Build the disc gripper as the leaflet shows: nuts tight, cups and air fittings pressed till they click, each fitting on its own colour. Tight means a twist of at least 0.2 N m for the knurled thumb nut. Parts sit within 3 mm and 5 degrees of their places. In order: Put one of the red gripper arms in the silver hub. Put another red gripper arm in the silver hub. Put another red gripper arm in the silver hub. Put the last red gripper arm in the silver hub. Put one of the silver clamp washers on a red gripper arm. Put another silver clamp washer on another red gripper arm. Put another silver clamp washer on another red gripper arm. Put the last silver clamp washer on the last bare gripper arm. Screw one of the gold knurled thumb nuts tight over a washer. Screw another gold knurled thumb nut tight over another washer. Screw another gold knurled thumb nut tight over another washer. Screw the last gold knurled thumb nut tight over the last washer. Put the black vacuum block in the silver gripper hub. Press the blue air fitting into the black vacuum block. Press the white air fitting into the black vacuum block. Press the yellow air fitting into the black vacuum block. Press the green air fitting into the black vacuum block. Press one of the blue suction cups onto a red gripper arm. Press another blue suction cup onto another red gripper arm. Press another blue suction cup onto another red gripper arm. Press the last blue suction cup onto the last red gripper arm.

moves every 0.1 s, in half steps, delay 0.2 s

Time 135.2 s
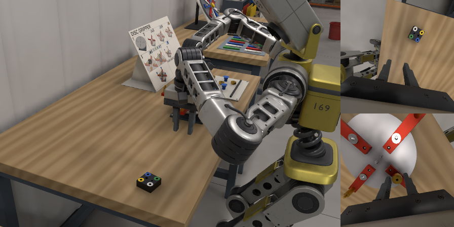C527 R523643562500600500568500426034e565574619 L516624473500600500406500535033e542591409

R500500500500388500500
R500500500500388500500
R500500500500388500500
R500500500500388500500e499508502
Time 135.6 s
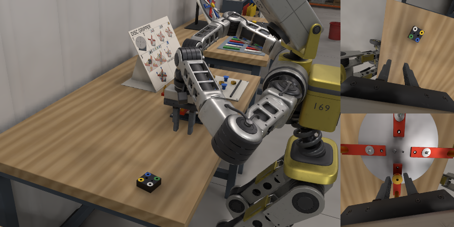C527 R523643562500600500600500500034e564577620 L516624473500600500406500535033e542591409

R500500500500388500500
R500500500500392500500
R500500500500406500500
R500500500500426500466
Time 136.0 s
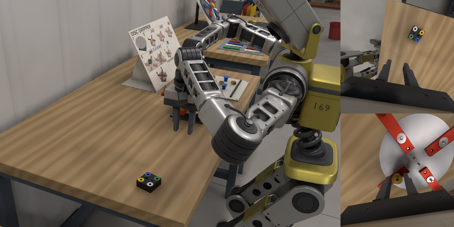C527 R523643562500600500567500574034e564579621 L516624473500600500406500535033e542591409

R500500500500456500500
hold
hold
R500500500500506500500
